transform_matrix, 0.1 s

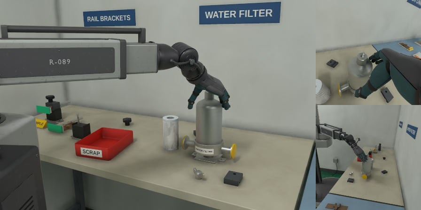R 502 -521 1010, 40 14 -90, 34 -94 1, 93, tips 15 -10 122, 21 104 119, 4 105 123, -13 106 119, -28 102 98. Camera -539 -494 1286, 96 13 -26, 12 -99 -3
matrix: 0.848 0.343 0.404 0.502 0.313 -0.939 0.138 -0.521 0.427 0.009 -0.904 1.010; gripper: 0.093; thumb: 0.015 -0.010 0.122; index: 0.021 0.104 0.119; middle: 0.004 0.105 0.123; ring: -0.013 0.106 0.119; little: -0.028 0.102 0.098

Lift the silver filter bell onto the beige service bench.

matrix: 0.825 0.305 0.475 0.528 0.267 -0.952 0.148 -0.527 0.498 0.005 -0.867 1.010; index: 0.021 0.103 0.120; middle: 0.004 0.104 0.123; ring: -0.013 0.105 0.119
